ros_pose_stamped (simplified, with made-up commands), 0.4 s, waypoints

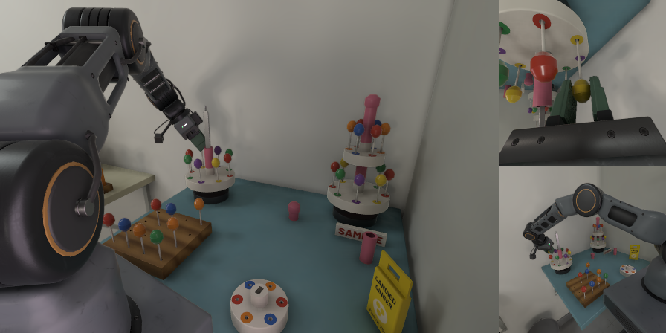R 600 301 158, 40 -40 -83, 70 71 -1, 22. Base. Camera 20 -264 385, 78 52 -36, 55 -84 -1
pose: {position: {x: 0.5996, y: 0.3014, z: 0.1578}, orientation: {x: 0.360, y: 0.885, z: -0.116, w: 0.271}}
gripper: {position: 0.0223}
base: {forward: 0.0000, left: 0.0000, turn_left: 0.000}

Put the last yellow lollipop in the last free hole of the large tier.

pose: {position: {x: 0.5995, y: 0.3015, z: 0.1473}, orientation: {x: 0.360, y: 0.885, z: -0.116, w: 0.272}}
gripper: {position: 0.0162}
